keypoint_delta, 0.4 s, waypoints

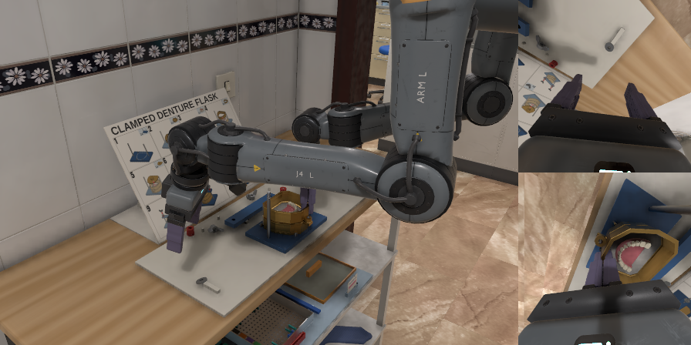R 113 562 955, 0 100 0, -100 0 4, 6. L -150 492 748, -18 97 16, -24 11 -96, 78. Base. Camera 633, 0 44 90, 100 1 0

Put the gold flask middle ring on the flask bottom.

R500502500494500501505499500 L500500500 B500500500
